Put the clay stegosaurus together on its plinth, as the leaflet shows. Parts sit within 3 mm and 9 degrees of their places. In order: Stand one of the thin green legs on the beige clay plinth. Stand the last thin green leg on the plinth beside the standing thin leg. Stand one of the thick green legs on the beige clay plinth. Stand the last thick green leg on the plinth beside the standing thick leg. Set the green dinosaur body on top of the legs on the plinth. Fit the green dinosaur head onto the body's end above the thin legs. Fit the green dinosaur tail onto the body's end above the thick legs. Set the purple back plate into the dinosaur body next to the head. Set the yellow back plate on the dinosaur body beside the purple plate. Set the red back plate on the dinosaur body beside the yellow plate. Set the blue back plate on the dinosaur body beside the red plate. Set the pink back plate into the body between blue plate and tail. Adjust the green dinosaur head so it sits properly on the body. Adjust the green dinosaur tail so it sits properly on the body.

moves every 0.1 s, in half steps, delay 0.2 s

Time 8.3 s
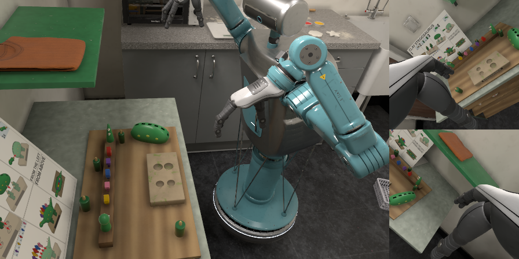C539 R501594495500600500404500474096t515488623i521606624m504606625e519575569 L539614391500600500596500527096t515512623i521394624m504394625e609617377

hold
B505502499
B517506498
B531510496
B537512495
B531510495
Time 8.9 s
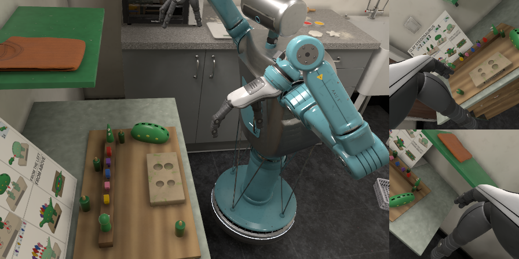C539 R497593493500600500403499474096t515488623i521606624m504606625e517575568 L535614389500600500597500526096t515512623i521394624m504394625e606617375

B517506497
hold
hold
hold
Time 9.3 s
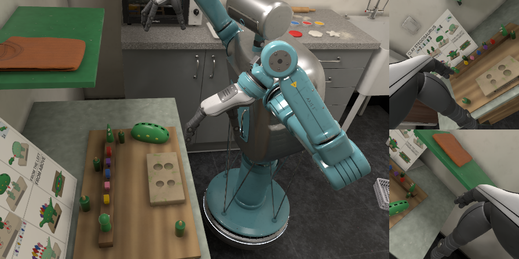C539 R486594488500600500403500475096t515488623i521606624m504606625e506575561 L522614383500600500597500525096t515512623i521394624m504394625e593617368

hold
hold
hold
hold
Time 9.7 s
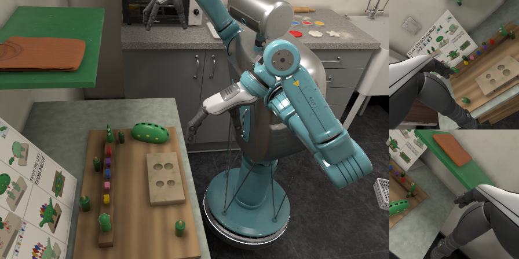C539 R487594488500600500403500475096t515488623i521606624m504606625e507575562 L523614384500600500597500525096t515512623i521394624m504394625e594617368

L496500500500498500500
L486500503502494498500
L470498509506486496500
L450498514510478496500
L431498519512468496500
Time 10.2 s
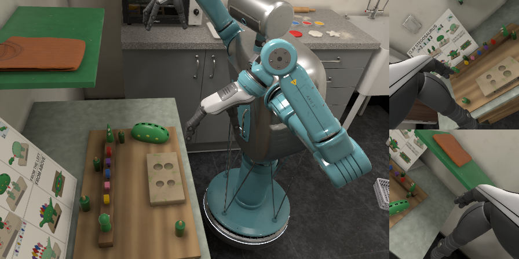C539 R487594488500600500403500475096t515488623i521606624m504606625e507575561 L521614384501600501596499528096t515512623i521394624m504394625e593616368

L415502525512460494500
L403508534510454496500
L393516538508448498500e413444535
L388522542506444502500
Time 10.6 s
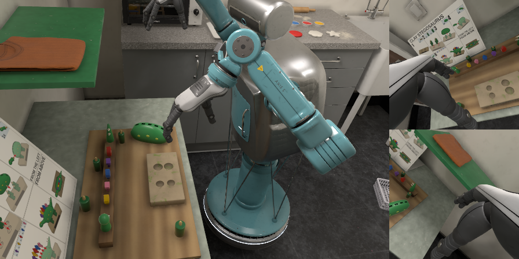C539 R487594488500600500403500475096t515488623i521606624m504606625e507575561 L506614389504599510586491550096t515512623i521394624m504394625e581608370

L388528546502444506500
L392534550498446508500
L400536550496450512500e410474561
L412536547497456514500e422480561
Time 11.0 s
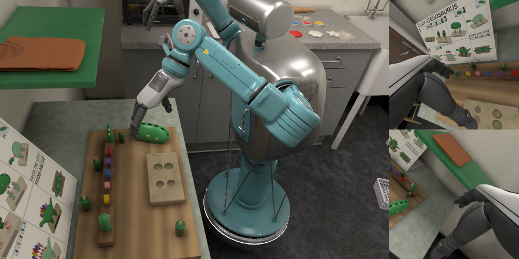C539 R487594488500600500403500475096t515488623i521606624m504606625e507575561 L482619398498599514560490580096t515512623i521394624m504394625e561598379

L426532543495462516500e436490554
L441528536495470514500e448496548
L457522528496480512500
L475514517496488508500
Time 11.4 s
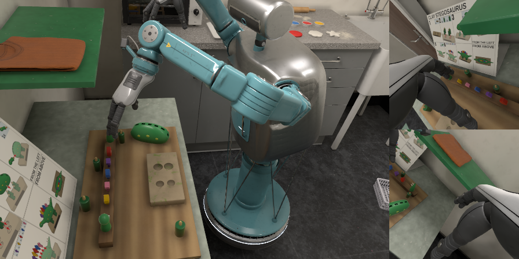C539 R487594488500600500403500475096t515488623i521606624m504606625e507575561 L464626408485599508533497594096t515512623i521394624m504394625e544594392

L490504508498494504500
L498500502500498502500
L500500500
hold
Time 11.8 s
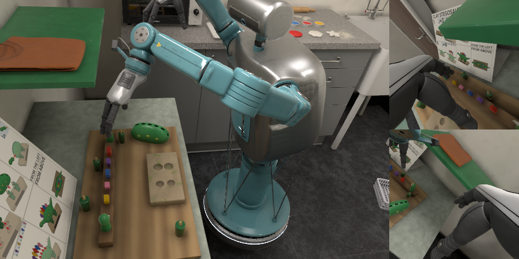C539 R487594488500600500403500475096t515488623i521606624m504606625e507575561 L459629411480598505525500597096t515512623i521394624m504394625e538594398

hold
R497500516 L506500500500496504500t500497501i500503501m500504500
R491500536 L510504502502492508500t500491501i500509501m500509500
R484500563 L512516502502486512500t500488501i500511501m500512500
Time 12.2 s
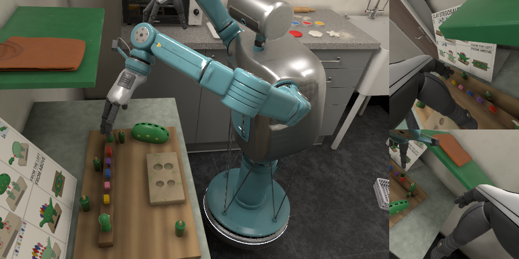C539 R487594488500600500403500475096t515488623i521606624m504606625e507575561 L459629411480598505525500597096t515512623i521394624m504394625e538594397

R477500583 L508532502503480516500t500489500i500512500m500512500
R474500595 L496560500503476518500t500489500i500511500m500512500
R475500593 L482580497503476520500t500488500i500511500m500512500e486530493
R481500573 L468588493501480516500t500486500i500511500m500512500e476532503
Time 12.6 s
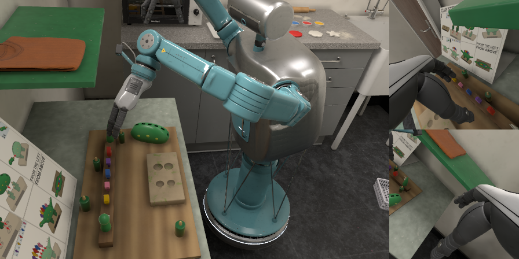C539 R483594503500600500403500475096t515488623i521606624m504606625e505578572 L461634411469595504513500599076t515499624i521408626m504408625e540595395

R488500548 L458584494500486512500t500488500i500511500m500512500
R495500524 L446572490500492508500t500499500i500502500m500503500
L440556488500496504500t500493499i500505499m500502499
L448536490500498502500t499500500i500503500m500502500
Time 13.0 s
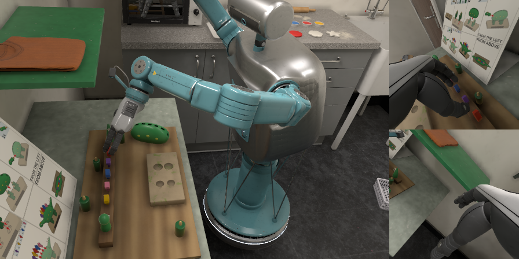C539 R480594516500600500403500475096t515488623i521606624m504606625e505583585 L453651410459591500500500600047t515484624i521422626m504423625e535602395

L464520493t500496500i500505500m500505500
L480508497t500496500i500503500m500501500
Lt501483497i500510498m500504499
L500500500t500499500i500501500m500501500
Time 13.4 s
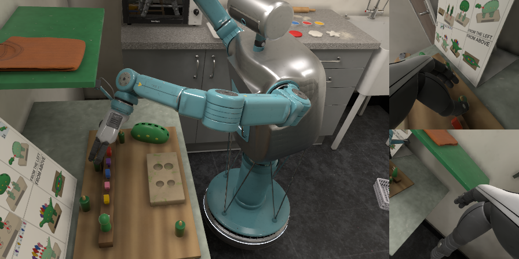C539 R480594517500600500403500475096t515488623i521606624m504606625e505583586 L443658408458591500499500600041t515482624i521426625m504426625e528609400

Li500498501
hold
L500504500t500497500i500504500m500504500
L500514500t500496500i500506499
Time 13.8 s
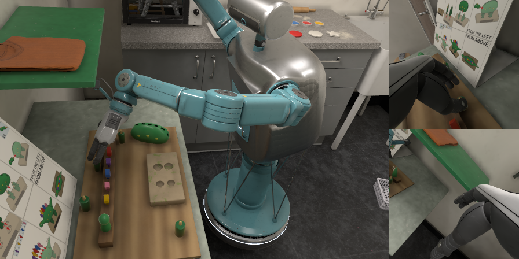C539 R480594517500600500403500475096t515488623i521606624m504606625e505583586 L443658408458591500499500600036t515478624i521428626m504427625e527609400

L500528500t500495500i500506500m500505500
L500542500t500496500i500505500m500504500e496512500
L500544500i500504500m500504500
L502534500t500497500i500506500m500504500
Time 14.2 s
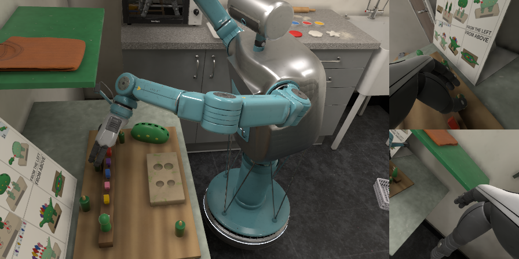C539 R480594517500600500403500475096t515488623i521606624m504606625e505583586 L443663408458591500499500600027t515474624i521433625m504431625e527611400

L502522500t500496500i500505500m500504500
Lt500496500i500505500m500504500
Lt500499500m500504500
Lt500501500i500501500m500504500
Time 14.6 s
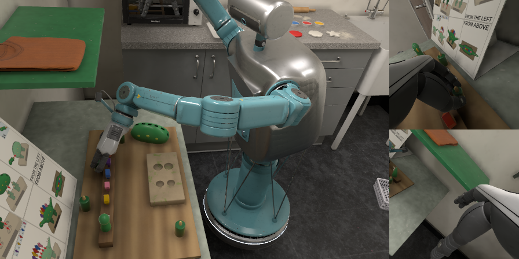C539 R480594517500600500403500475096t515488623i521606624m504606625e505583586 L443669408458591500499500600018t515471624i521439626m504436625e526613400

Lm500504500
Lm500505500
Lm500505500
Lt500494499i500505499m500500499
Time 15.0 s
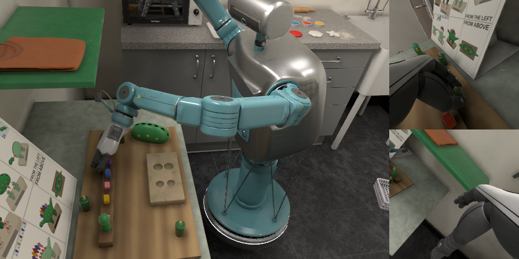C539 R480594517500600500403500475096t515488623i521606624m504606625e505583586 L443669408458591500499500600017t515472625i521440626m504441625e526613400

Lt500488497i500508497m500500498
Lt501484496i499509497m500502498
Lt501490497i499506498m500502499
Lt501491498
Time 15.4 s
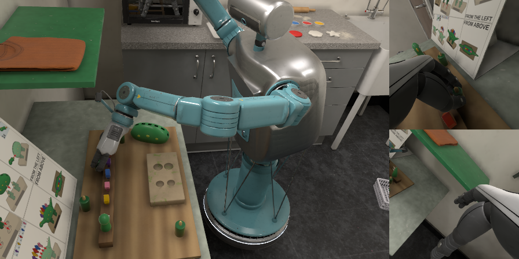C539 R480594517500600500403500475096t515488623i521606624m504606625e505583586 L443669408458591500499500600014t515470624i521442625m504441625e526613400

Lm500503499
hold
hold
L500482500
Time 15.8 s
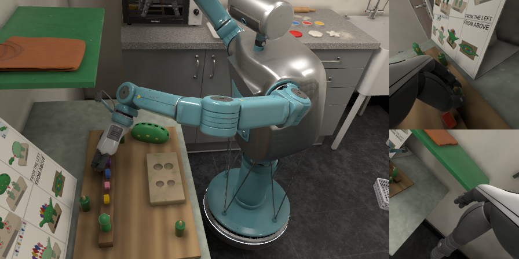C539 R480594517500600500403500475096t515488623i521606624m504606625e505583586 L443669408458591500499500600014t515470624i521441626m504441625e526613400

L502462500500502500500
R500500500 L516436493500510500500
L530420489500520500500
Re500500500 L543420482500530500500e566458447
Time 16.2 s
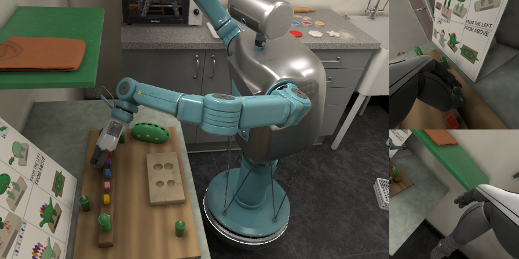C539 R480594517500600500403500475096t515488623i521606624m504606625e505583586 L444664408458591500501500600014t515470624i521441626m504441625e527612399

L551430480500536500500t501490497i500507497
L555444480502538500500t502489497i500508497
L555452480502538500500t502487497i500509497m500504499
L555462480500538498500
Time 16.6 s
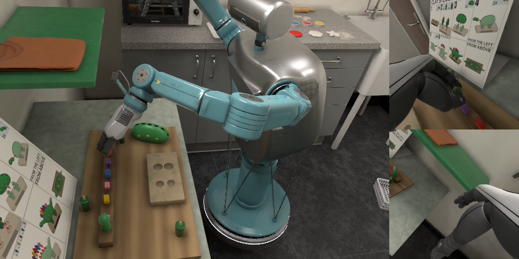C539 R480594517500600500403500475096t515488623i521606624m504606625e505583586 L453648405459591509523500597013t515470624i521442625m504441625e540604389

L555468480500540498500
L555480480500540500500
L553488478502538500500
L553500480502538498500t501490497i499507497
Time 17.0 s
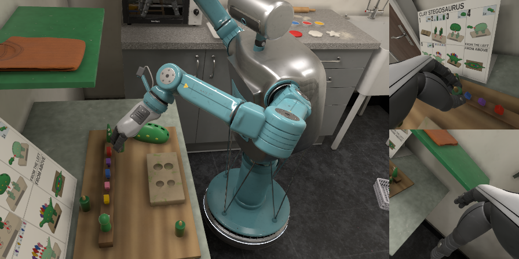C539 R480594517500600500403500475096t515488623i521606624m504606625e505583586 L465640401464591521550500587013t515469624i522442625m504441625e556605378

L553506480500540498500t501489496i499508497
L553516480500540500500t501492498i499506498m501503499
L553528480500538500500
L553540480500538498500
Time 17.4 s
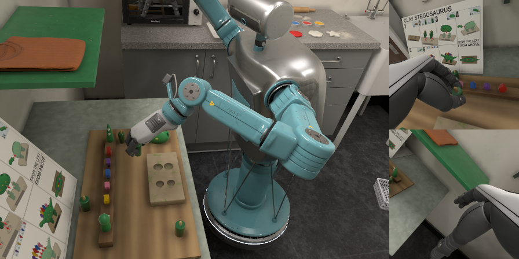C539 R480594517500600500403500475096t515488623i521606624m504606625e505583586 L477640397471591530572499569013t515470624i522442625m504442625e572612370

L551552482500536498500t501490497
L540564487500528498500
L526572491500520500500t501491497
L512562496500510500500t501492498m500503498
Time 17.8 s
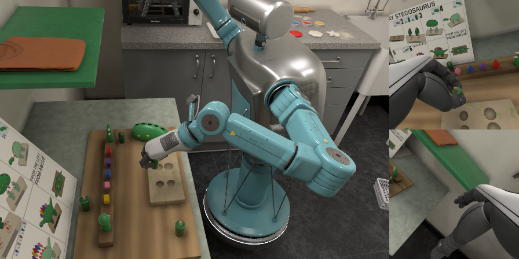C539 R480594517500600500403500475096t515488623i521606624m504606625e505583586 L488650393481591537588499548013t515470624i521442625m505441625e586622367

L506546498
L502526498500500498500
hold
hold
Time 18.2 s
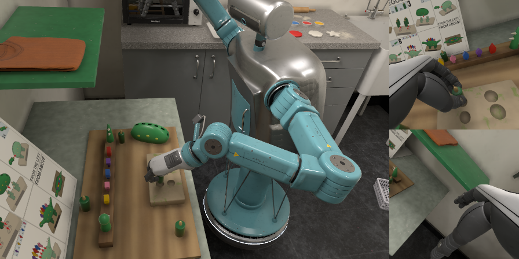C539 R480594517500600500403500475096t515488623i521606624m504606625e505583586 L491661392483591538591499542013t515470624i521442625m504442625e591627367

hold
L500502500
L498504502
L498508502
L498508502
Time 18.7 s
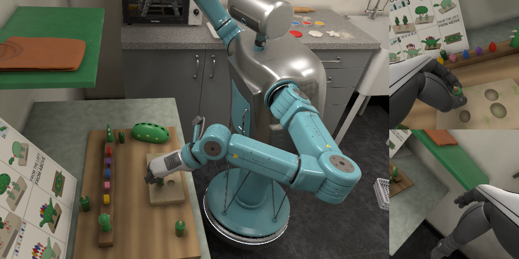C539 R480594517500600500403500475096t515488623i521606624m504606625e505583586 L491662392484591538591498542013t515470624i521442625m504442625e591627367

L500510500
L500508500
L500508500
L500508500
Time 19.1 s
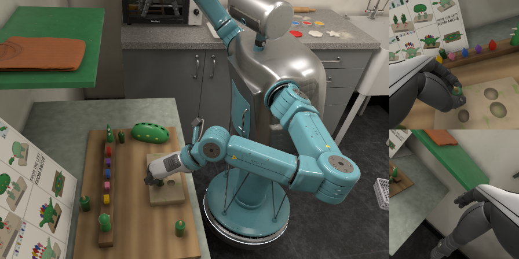C539 R480594517500600500403500475096t515488623i521606624m504606625e505583586 L490664392484591538591498542013t515470624i521442625m504442625e591627366

L500508500
hold
hold
hold
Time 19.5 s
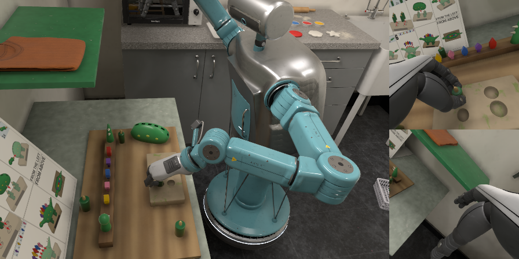C539 R480594517500600500403500475096t515488623i521606624m504606625e505583586 L490665392484591538591498542013t515470624i521442625m504442625e591628366

Lt501495499i500503499m500501500
Lt500499500i500501500m500501500
Lt500501500i500499500m500499500
Lt500502500i500498500m500498500
Lt500502500i500497500m500497500
Lt500503500i500497500m500497500
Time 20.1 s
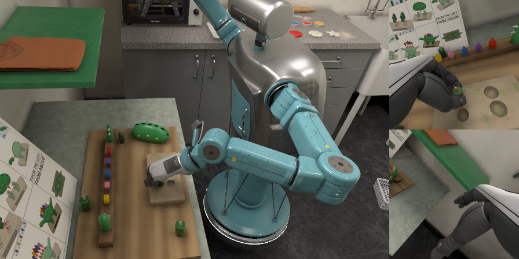C539 R480594517500600500403500475096t515488623i521606624m504606625e505583586 L490665392484591538591498542016t515472624i522441626m504441625e591628366

Lt500508500i500489500m500490500
Li500488500m500489500
Lt500504500m500491500
hold
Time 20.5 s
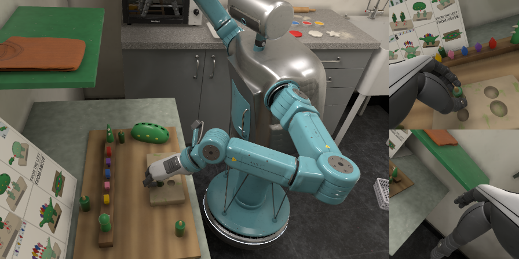C539 R480594517500600500403500475096t515488623i521606624m504606625e505583586 L490666392484591538591498542029t515477624i522433626m504434625e591628366

Li499499500
Lm500499500
L502492496
L506476490
L505450484498498500500
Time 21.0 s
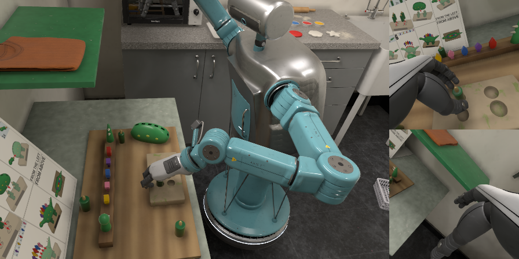C539 R480594517500600500403500475096t515488623i521606624m504606625e505583586 L490665392484591538591498542038t515480624i521427626m504427625e591628366

L505422480498494498500
Re500500500 L496424496496484496500e480470501
L479452527492474494500e456456504
L464480551488466492500
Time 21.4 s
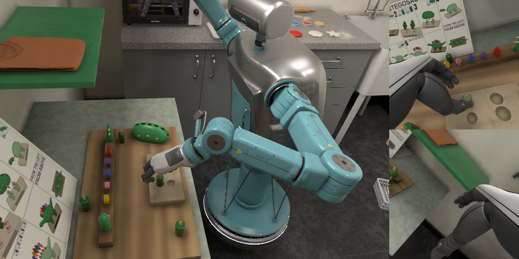C539 R480594517500600500403500475096t515488623i521606624m504606625e505583586 L491653389483592536589498546038t515480624i521427626m504427625e592627367

L456500562488464492500
L456506564488464492500
L456508564490464492500
L456508566492462492500e392444548
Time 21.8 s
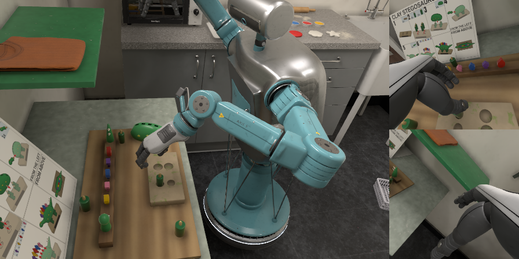C539 R480594517500600500403500475096t515488623i521606624m504606625e505583586 L484650399481595524575498566038t515480624i521427626m504427625e579617368

L454508564492462490500e388446562
L454506564492464488500e393452572
L454508564494464488500
L454508564494464488500
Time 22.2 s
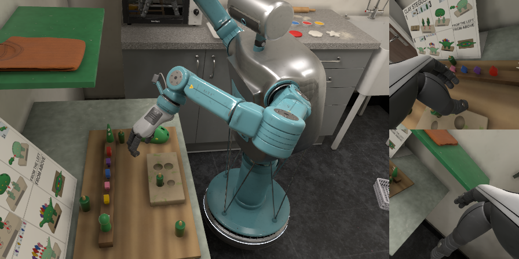C539 R480594517500600500403500475096t515488623i521606624m504606625e505583586 L475652412483598512555499584038t515480624i521427626m504427625e556605378

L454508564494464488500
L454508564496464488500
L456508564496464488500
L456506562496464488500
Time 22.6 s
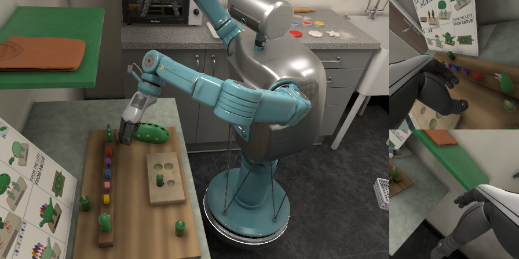C539 R480594517500600500403500475096t515488623i521606624m504606625e505583586 L465653425489599504531499595038t515480624i521427626m504427625e535600396

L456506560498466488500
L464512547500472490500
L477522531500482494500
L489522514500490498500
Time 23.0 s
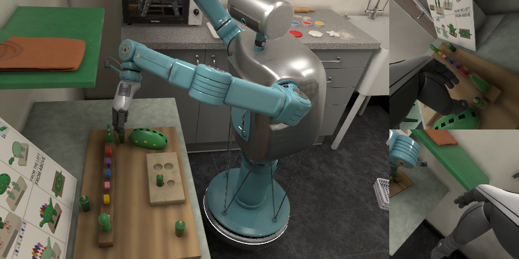C539 R480594517500600500403500475096t515488623i521606624m504606625e505583586 L457655438498600500505500600038t515480624i521427626m504427625e520603419

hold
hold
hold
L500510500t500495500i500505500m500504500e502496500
